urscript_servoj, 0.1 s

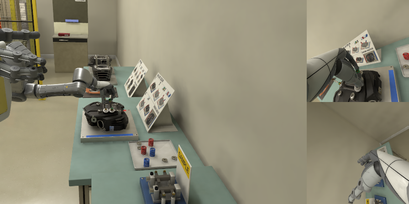R joints 75 70 -19 135 -120 90 -12, 528 -142 673, 67 74 -5, 66 -63 -40, 104, tips 9 -10 133, 25 112 135, 7 113 135, -11 113 131. L joints -45 32 35 133 4 -72 59, 188 707 223, 8 30 -95, -37 -88 -31, 2, tips 18 -38 123, 19 -65 124, 7 -47 75, -11 -45 66. Torso joints 830. Base. Camera 989 -608 790, -36 87 -35, 92 40 5
servoj([1.3078, 1.2214, -0.3261, 2.3511, -2.0876, 1.5754, -0.2063]) # right
rq_move(0) # right
set_thumb([0.009, -0.010, 0.133]) # right
set_index([0.025, 0.112, 0.135]) # right
set_middle([0.007, 0.113, 0.135]) # right
set_ring([-0.011, 0.113, 0.131]) # right
servoj([-0.7877, 0.5609, 0.6154, 2.3282, 0.0658, -1.2550, 1.0325]) # left
rq_move(249) # left
set_thumb([0.018, -0.038, 0.123]) # left
set_index([0.019, -0.065, 0.124]) # left
set_middle([0.007, -0.047, 0.075]) # left
set_ring([-0.011, -0.045, 0.066]) # left
set_torso([0.830])
set_base([0.000, 0.000, 0.0000])

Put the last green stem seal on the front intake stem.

servoj([1.3101, 1.2199, -0.3278, 2.3474, -2.0879, 1.5761, -0.2083]) # right
servoj([-0.8309, 0.5115, 0.6280, 2.2749, 0.0347, -1.1496, 1.0175]) # left
rq_move(254) # left
set_thumb([0.017, -0.041, 0.121]) # left
set_index([0.019, -0.062, 0.122]) # left
set_middle([0.007, -0.047, 0.074]) # left
set_ring([-0.011, -0.044, 0.066]) # left
set_torso([0.829])
set_base([0.000, 0.000, 0.0001])
